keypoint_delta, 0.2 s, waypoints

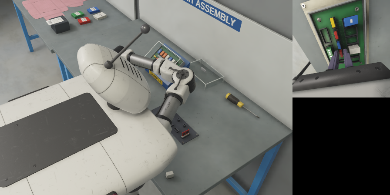R -138 998 1144, 1 100 0, 84 -1 55, 16. Base. Camera 1044, -1 68 74, 100 1 0

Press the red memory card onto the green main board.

R501484499496501498504501504 B500500500
